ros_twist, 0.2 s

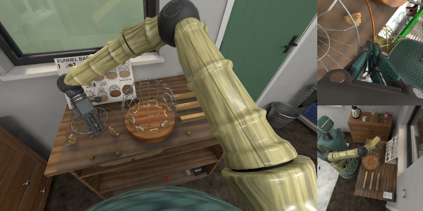R 521 192 959, -55 -37 -75, -61 -44 66, 4. Base. Head -9 44. Camera 131 -13 1459, 71 -11 -70, -16 -99 0

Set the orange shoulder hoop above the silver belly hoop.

twist: {linear: {x: 0.004, y: 0.002, z: 0.019}, angular: {x: -0.20, y: 0.30, z: -0.01}}
gripper: {position: 0.000}
cmd_vel: {linear: {x: 0.000, y: 0.000}, angular: {z: 0.00}}
head: {pan: 0.00, tilt: 0.00}
